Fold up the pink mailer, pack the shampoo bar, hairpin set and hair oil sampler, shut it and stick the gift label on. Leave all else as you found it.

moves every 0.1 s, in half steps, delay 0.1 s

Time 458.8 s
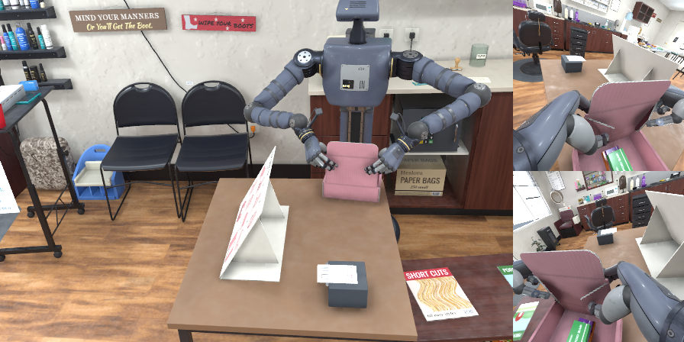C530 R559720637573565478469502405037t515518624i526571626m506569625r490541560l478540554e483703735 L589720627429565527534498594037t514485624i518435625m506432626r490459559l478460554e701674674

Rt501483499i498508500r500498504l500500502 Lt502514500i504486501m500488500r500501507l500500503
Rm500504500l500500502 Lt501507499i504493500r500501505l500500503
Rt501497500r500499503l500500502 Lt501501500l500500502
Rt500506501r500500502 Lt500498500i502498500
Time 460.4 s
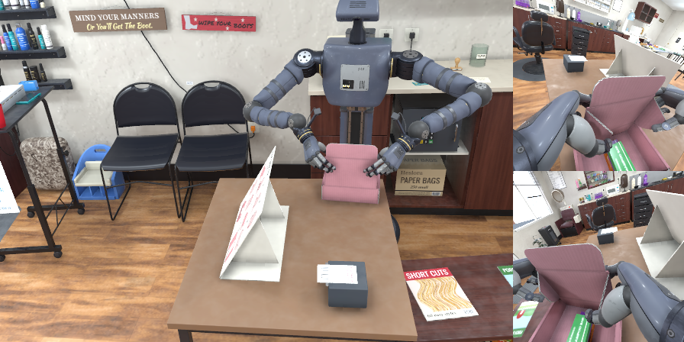C530 R557720638574565480471503404053t515511625i524579626m506579625r490540566l478539560e482702736 L591720628428565526532497595054t515489624i524421625m506420626r490460566l479461560e703674676

R495500505502486501500 L507500504501510496500t500500501
R497500505502480506500t500501500 L502500501498518494500t500501500
R497498503500476506500t500505500i499496500m500497500 L502498501496522495500
R499498502502476506500t500510499i499493499m500494499r500500497l501500497 L504498501496524495500
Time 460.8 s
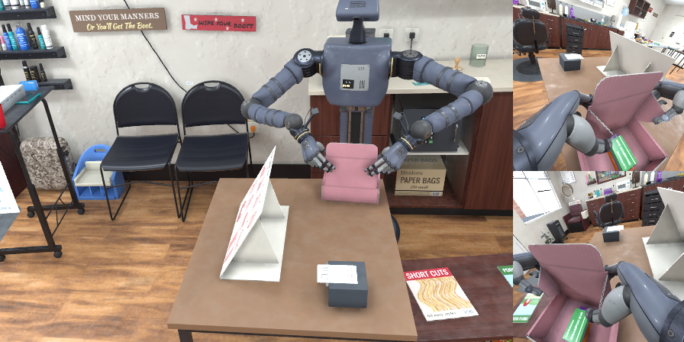C530 R557720640574567491485503401053t515513625i524581626m506580625r490540566l478539560e480698735 L593720629434567533542496591054t515490624i524421625m506420626r490460566l479461560e703673675

R499498502502478506500t501516498i499489499m500491498 L502498501496524495500
R499498504500476506500t501516498m500491498r500500497 L502498501496524495500
R497498503500476506500t500511499i499491499r500500497l501501497 L504498501496522495500
R497498503502476506500t499504500i500494499m500495499 L504498499497522497500
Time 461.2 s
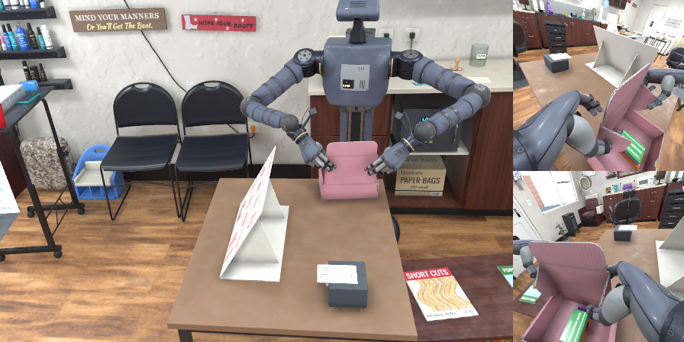C530 R556720640571571503501503400045t516519624i524579625m506579625r490540562l479539556e480695732 L594720629443571543557497582056t515492624i524421625m506420626r490460566l479461560e701675674

R497498503502476506500t498501500i500495499m500496499r500500497 L504500499497522497500
R497498503500476506500t498500500i500496499m500497499r500500497l500500498 L504500499496522495500t500498500
R497498503497476505500t499500500i500496500m500497500r500501498l500501498 L506498498495524495500t500497500
R495498504499476504500t499501500m500498500l500501500 L506498498495524495500
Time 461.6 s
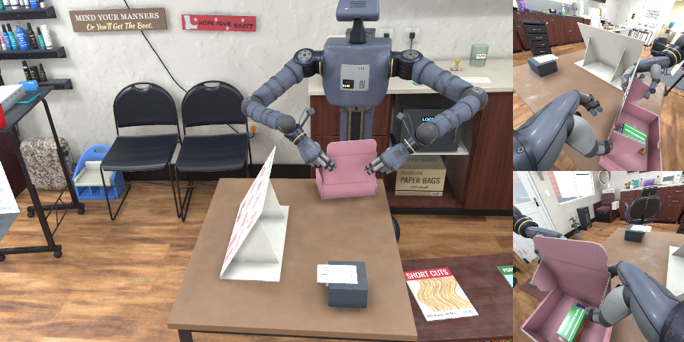C530 R555720641566573515519503402049t515515624i524580625m506579625r491540559l479540553e482694729 L596720629454574550571497570055t515490624i524421625m506420626r490460566l479461560e697677672

R492498502500476506500t500501500i500497500r499501502l500500502 L504500499495522497500t500498500
R492500500500484506500t500501500e504488484 L505500496496514495500t500497500
R489500499504502507500t500504500i500494500m500497499r500500502l500499502 L509502495500496492500t500497500e501482496
R485502500508518508500t501508500i499493500m500495499r500501500l501500500 L512502492503482489500t500497500
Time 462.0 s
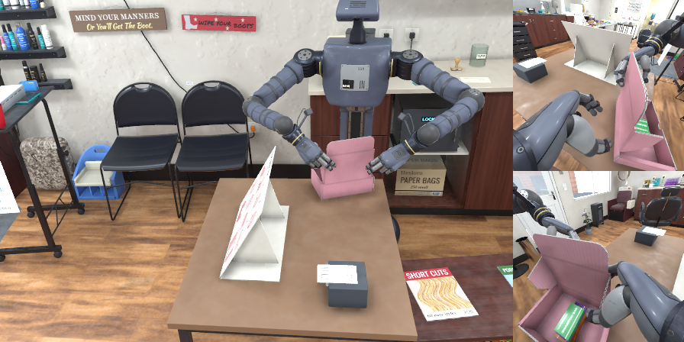C530 R553720642561576521527505404051t514513624i524580625m506579625r490541561l479540555e482692727 L597720628461576552576495564052t515487624i524421625m506420626r490460566l479461560e695676671

R484502500511524509500m500496499r500501498l500501498 L512500492503478489500
R483502499508516508500t501505500i499497500 L510500491501484489500
R484502496502498508500t500501500m500498500 L509502487498502492500
R486502494500482508500t500499500i500500499l501499500 L507500488495518495500
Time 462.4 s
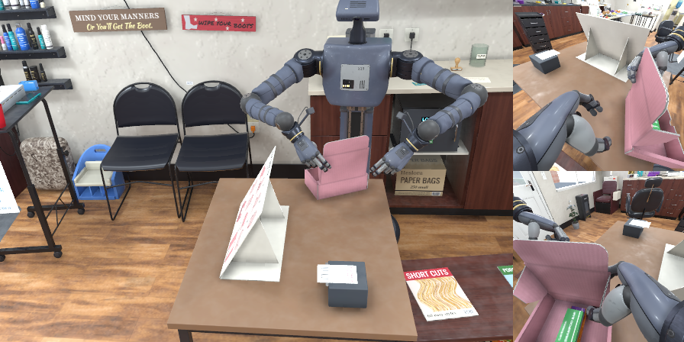C530 R550720641558579519518510402046t515516624i524577626m507578625r490542559l478541553e481690727 L600720626463579549570489571050t515486624i524421625m506420626r490460566l479461560e696673671

R485502492498476507500m500499500r500499502l501499502 L507500488495524495500
R484498494498474507500 L509498487495526495500
R482494497499472504500t500501500r500499503l500499502 L513494486496528499500
R481492497499470502500t500501500i500499501m499499500l500500502 L515490487496530499500
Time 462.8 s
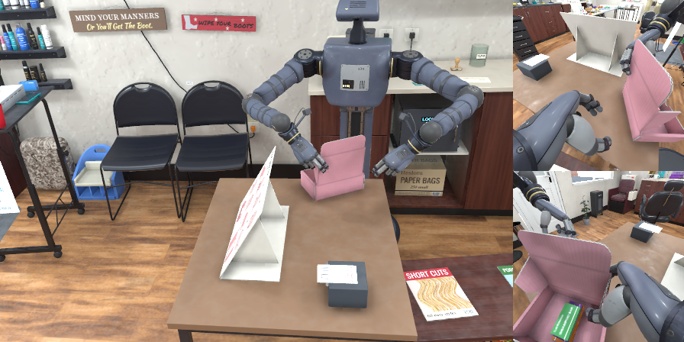C530 R546720640550582528536510407050t515514624i524579625m507579625r490541561l479540555e484689723 L602720623474582552582490556050t515486624i524421625m506420626r490460566l479461560e690674668

R481488499497468503500t500501500r500500502l500500502 L515490487496530499500
R474482503499474502500t500503500i500497500 L521482486498526501500
R459466509501486502500t501506500i500494499m500496499l501500500 L537470485500514500500
R454460513t501510499i500492499m500494498r500500497l500500498 L544462488
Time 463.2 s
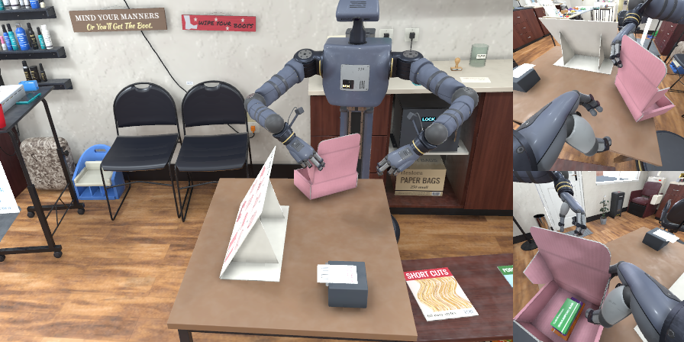C530 R539716641543583536552509415052t515513624i524580625m506579626r490541563l479540557e485686720 L608716620484582554591491541050t515486624i524421625m506420626r490460566l479461560e686673666

R474474509t501511499 L528476494
Rt501507500i499495500m500496499l500500498
R500500500t500501500i499499500m500497500r500500497l501501498
Rt500499500i500501500m500498500r500501498
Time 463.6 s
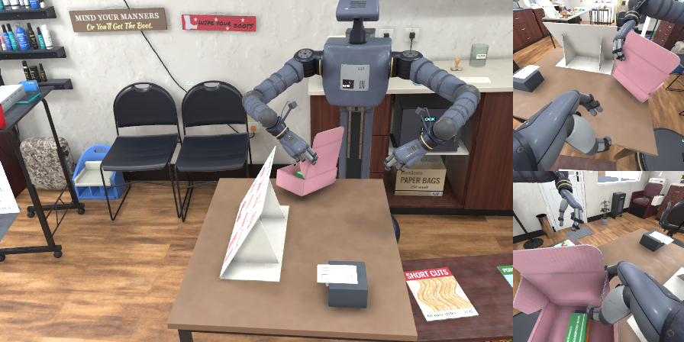C530 R536713642543583536552509415044t515518624i524576625m506578625r490541560l479540554e484685721 L612713619484583554591491541050t515486624i524421625m506420626r490460566l479461560e687672666

Rt500498500m500498500r500501499
Rt500498500m500499500r500500501l500500501
Ri500501500r500500502l500499502
R501500502500500500500t500498500i500503500m500502500r500499503
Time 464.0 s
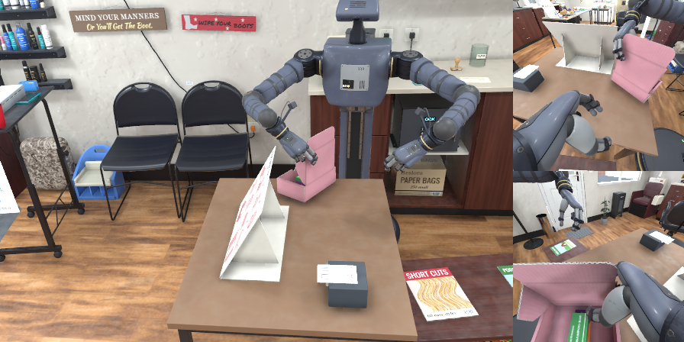C530 R536713643543583536552510415047t515516624i524577625m506578625r490541560l479540554e484685721 L612713619484583554591491541050t515486624i524421625m506420626r490460566l479461560e687672666

Rl500500502
Rr500500502l500500502
Rr500500502
Rr500500503l500500502
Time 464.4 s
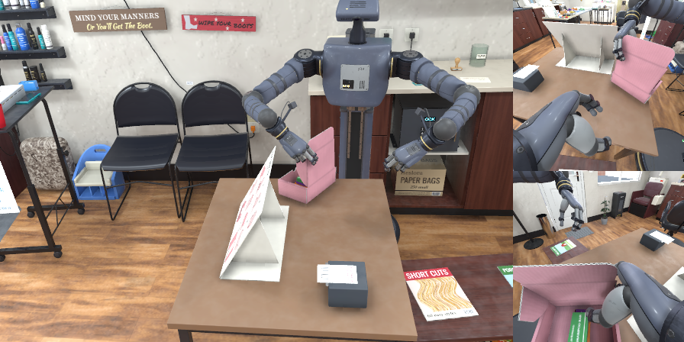C530 R536713643543583536552510415050t515514624i524579625m506580625r490541563l478540557e483685721 L612713619484583554591491541050t515486624i524421625m506420626r490460566l479461560e687672666

Rr499500503
R499496498r499500504l500500502
R498488494
R496474495r500500501
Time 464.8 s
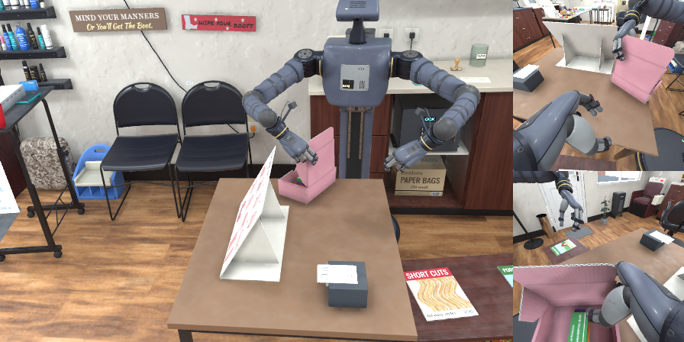C530 R535712642543583536552510415050t515514624i524579625m506580625r490540567l478540559e484684721 L612713619484583554591491541050t515486624i524421625m506420626r490460566l479461560e687672666

R496462495l501499500e498476492
R496440495l501499500
R498414499r500500499
R494406510496498501500
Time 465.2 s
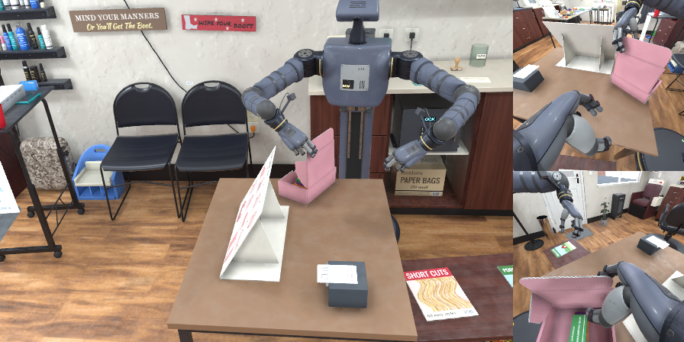C530 R535699641543583536552510415050t515514624i524579625m506580625r490540567l479539559e483678718 L612713619484583554591491541050t515486624i524421625m506420626r490460566l479461560e687672666

R485418529489494505500
R472448549482490509500
R461484567477486513500
R455508577473484514500e448504587
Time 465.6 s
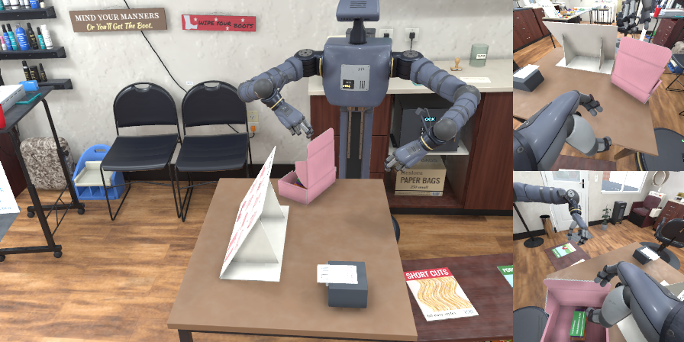C530 R529687651535590527557502418050t515514624i524579625m506580625r490540566l479539559e476674727 L612713619484583554591491541050t515486624i524421625m506420626r490460566l479461560e687672666

R456518579471484514500
R466532570473486514500
R478556556475486515500
R490578540478486512500 L502500499
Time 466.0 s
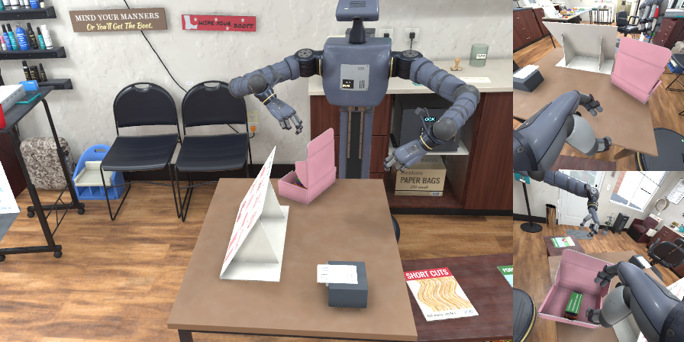C530 R521696665522597510566493426050t515514624i524579625m506580625r490540566l479539559e467676747 L612713620484583554591491541050t515486624i524421625m506420626r490460566l479461560e687672666

R501594525480488510500
R507602517482490509500
R508604514484490509500
R508594512486492508500e500518529
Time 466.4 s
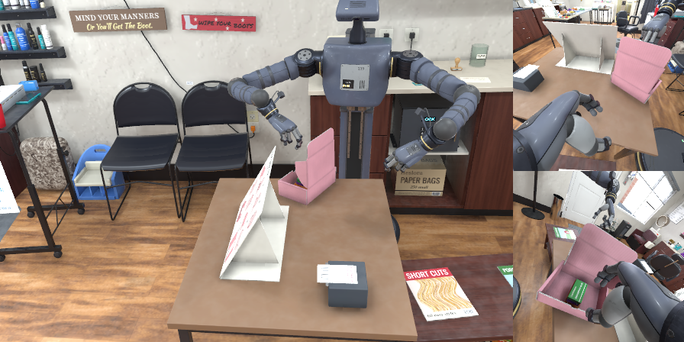C530 R521717669514599498573488433050t515514624i524579625m506580625r490540566l479539559e466682758 L612713619484583554591491541050t515486624i524421625m506420626r490460566l479461560e687672666

R507576510488494508500
R505550509491496505500
R504522505
R500504500
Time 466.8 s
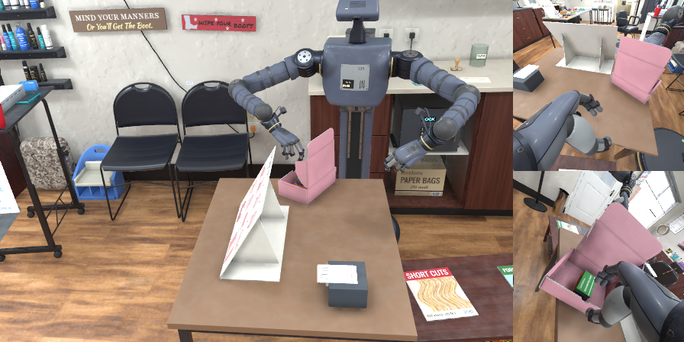C530 R522729671511599491576486436050t515514624i524579625m506580625r490540566l479539559e466684761 L612713619484583554591491541050t515486624i524421625m506420626r490460566l479461560e687672666

R499500498500500500500
hold
R496512501t500505500i500495500m500495500
R488538503500498500500
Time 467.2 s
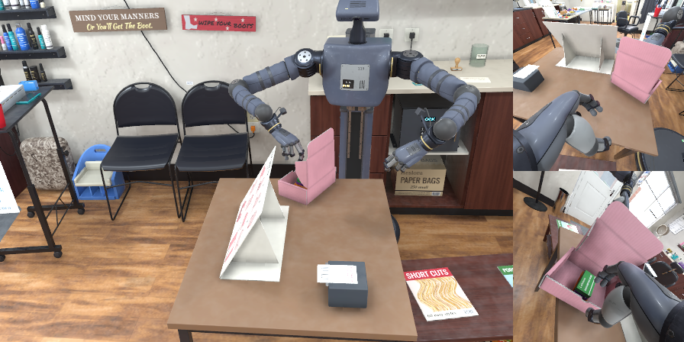C530 R522730671511599491576486436049t515515624i524578625m506579625r490540566l479539559e467685761 L612713619484583554591491541050t515486624i524421625m506420626r490460566l479461560e687672666

R487556506i500495500m500495500
R491560505t500504500i500495500m500495500
R497550503i500495500m500495500
R501536502t500503500i500496500m500495500
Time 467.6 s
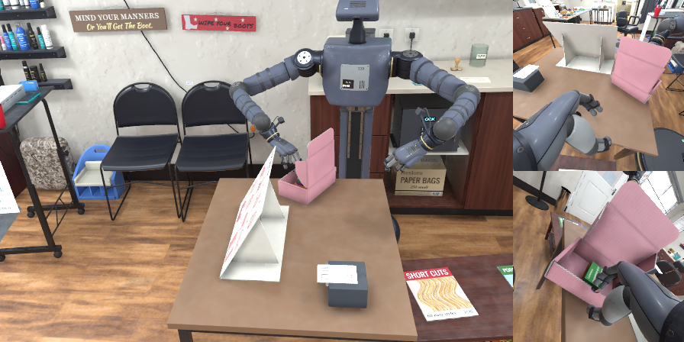C530 R520742671511599491576486437036t515520624i524571625m506572625r490540566l479539559e468688762 L612713619484583554591491541050t515486624i524421625m506420626r490460566l479461560e687672666

R502522499t500503500i500496500m500495500
R501510498t500503500i500496500m500495500
R503502497t500503500i500496500m500495500
Rt500504500i500496500m500495500
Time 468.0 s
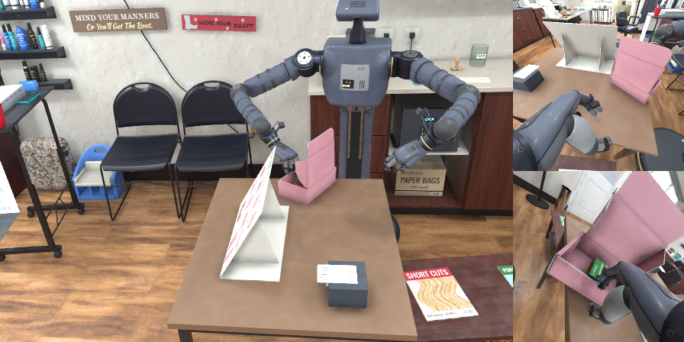C530 R520745671511599491576486437028t515523624i524566625m506566625r490540566l479539559e468690762 L612713619484583554591491541050t515486624i524421625m506420626r490460566l479461560e687672666

R503498497i500495500m500501500
R503498497t500504500i500495500
Rt500504500i500495500
R502498499t500504500i500499500
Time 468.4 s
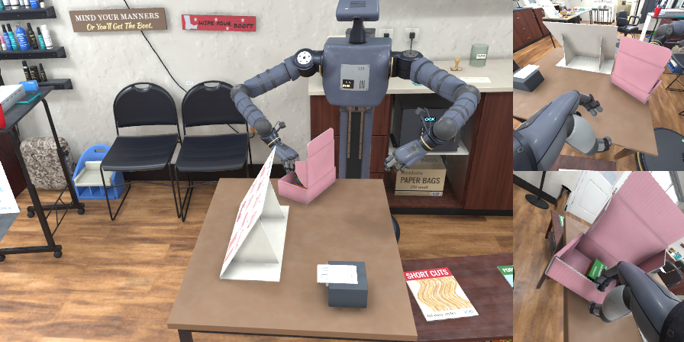C530 R521745671511599491576486437021t515528624i524562626m506567625r490540566l479539559e468690761 L612713619484583554591491541050t515486624i524421625m506420626r490460566l479461560e687672666

R503498497t500504500
R503498497t500504500
R503498497t500504500i500501500
Rt500503500
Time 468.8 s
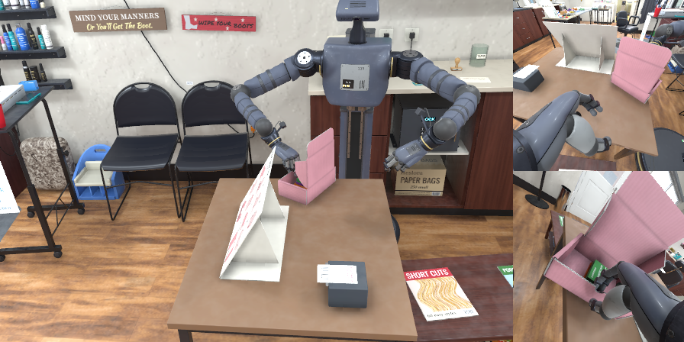C530 R522745670511599491576486437017t516533624i524562625m506567625r490540566l479539559e469690760 L612713619484583554591491541050t515486624i524421625m506420626r490460566l479461560e687672666

R502500499t499503500
Rt499503500
Rt500503500
Rt500503500
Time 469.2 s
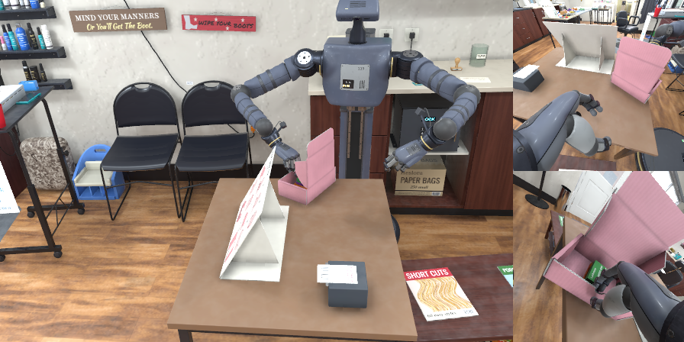C530 R522745670511599491576486437013t515536624i524562625m506567625r490540566l479539559e469691760 L612713619484583554591491541050t515486624i524421625m506420626r490460566l479461560e687672666

Rt500503500
Rt500503500
Rt500503500
R499500498t500503500
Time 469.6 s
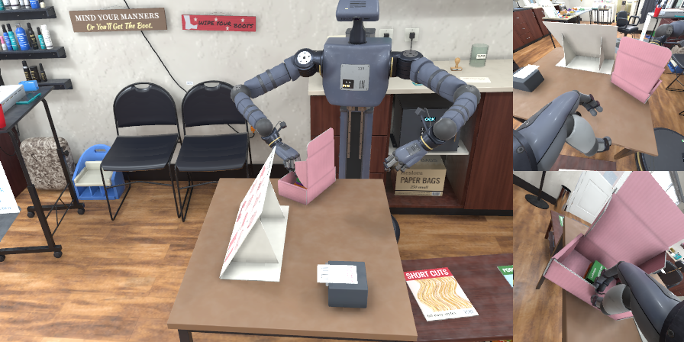C530 R522745670511599491576486437010t515540624i524562625m506567625r490540566l479539559e469691760 L612713619484583554591491541050t515486624i524421625m506420626r490460566l479461560e687672666

Rt500503500
Rt500501499i499498499m500498499
Rt501510496i499494498m500494498r500500498l500500499
Rt502519491i498489496m500490496r500500497l500500497
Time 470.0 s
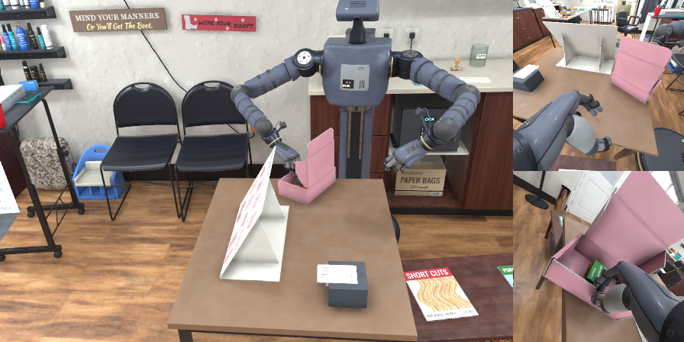C530 R522745670511599491576486437005t515542623i523560625m506565624r490540566l479539559e469691760 L612713619484583554591491541050t515486624i524421625m506420626r490460566l479461560e687672666

Rt503524488i498488496m500489495r500500497l501500497
R504500501500502500500t503520490i498488496m500492497r500500497
R513498503500508500500r500500497l501501498
R522498504500514500500i498487495l500501498
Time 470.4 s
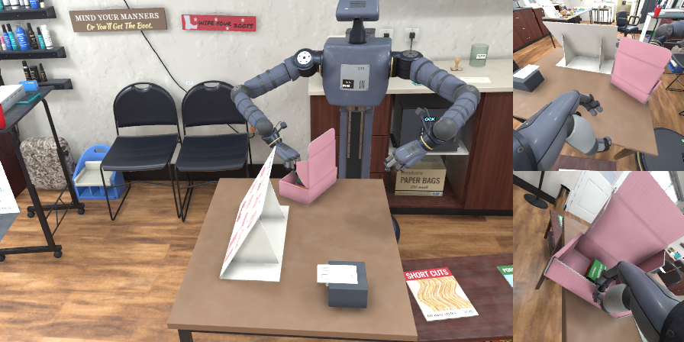C530 R523745670511599491575486435000t516546622i523559625m506560623r490540562l479539556e469691760 L612713619484583554591491541050t515486624i524421625m506420626r490460566l479461560e687672666

R528498503498518501500r500500497l500500498
R537500504500524500500m499493497l500500498
R547500506500530500500t503520490r500501497l500501498
R555500503500534500500e509520489
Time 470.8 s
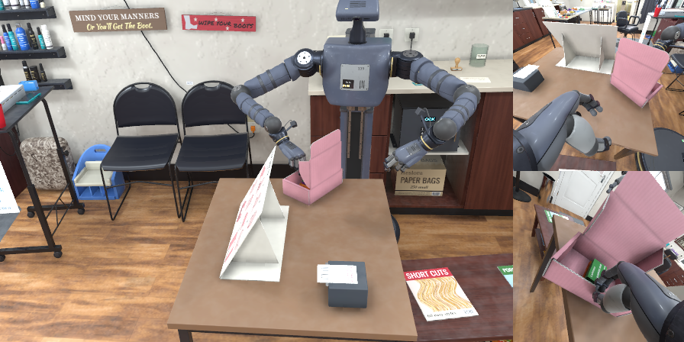C530 R531745670508599489562486423000t515546622i523558624m506560623r490540559l479540553e469692761 L612713619484583554591491541050t515486624i524421625m506420626r490460566l479461560e687672666

R557498503500534500500
R556498501500534500500r500501498l500501499
R556498499500536500500
R555498497498536501500
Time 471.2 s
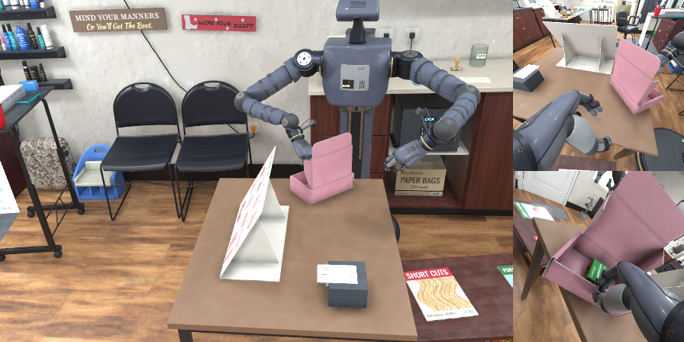C530 R543745671505599488539487409000t515546622i523558624m506560623r490541557l478542552e475702756 L612713619484583554591491541050t515486624i524421625m506420626r490460566l479461560e687672666

R557498495498536501500r500501499l500500499
R559498494500536500500
R558498492500536500500
R558500492500536500500e571554451
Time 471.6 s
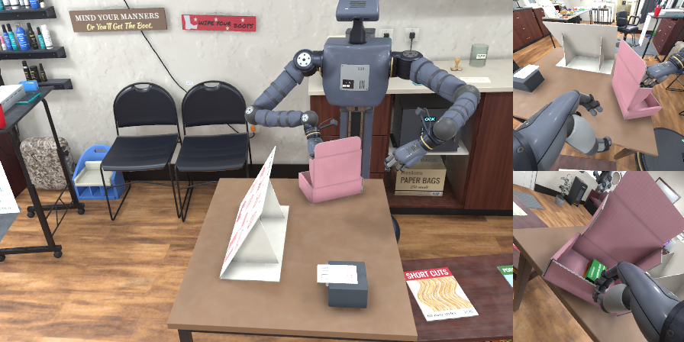C530 R556745669502599486513486402000t515546622i523558624m506560623r490542556l478542551e488716748 L612713619484583554591491541050t515486624i524421625m506420626r490460566l479461560e687672666

R558500492500536500500
R557500490500536500500
R557500490501534502500
R553498489499530502500
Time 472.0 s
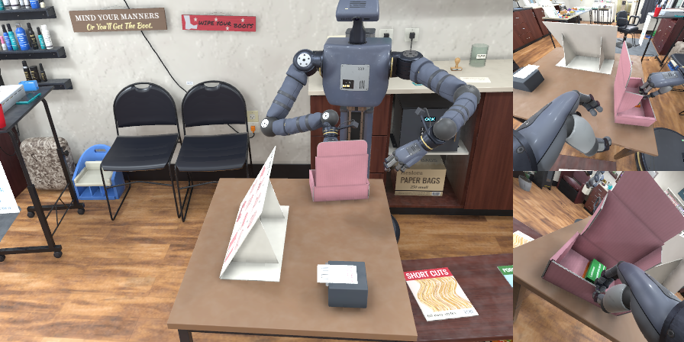C530 R568745667498599487486486402000t515546622i523558624m506560623r490542556l478542551e506726738 L612713619484583554591491541050t515486624i524421625m506420626r490460566l479461560e687672666

R545498490498526501500
R529498494500518500500
hold
R500500500
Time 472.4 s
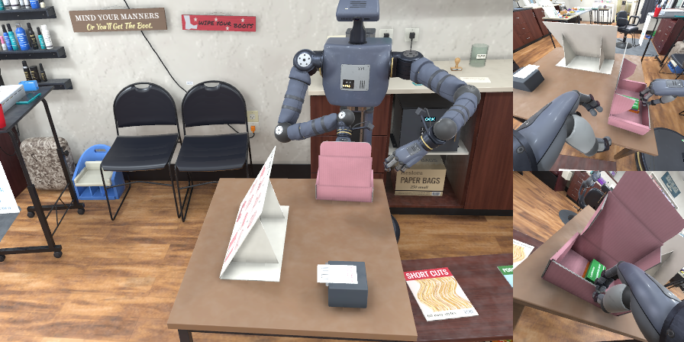C530 R575745666496599487473486405000t515546622i523558624m506560623r490542556l478542551e517729733 L612713619484583554591491541050t515486624i524421625m506420626r490460566l479461560e687672666

Rt503519491i498487495r499501500
hold
hold
Rt502515493i499490496m500494497 L489508499488512503500t500504500i500496500m501496499e493500498
